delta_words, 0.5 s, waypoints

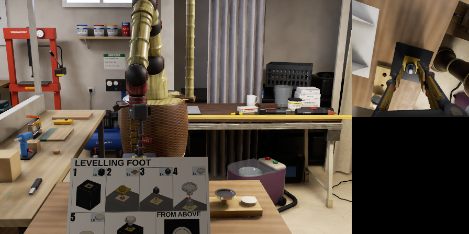R -140 460 1338, 1 100 1, -37 0 93, 42. Camera 666, 0 25 97, 100 0 0

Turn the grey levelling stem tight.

R right 0 ccw 23 close 18
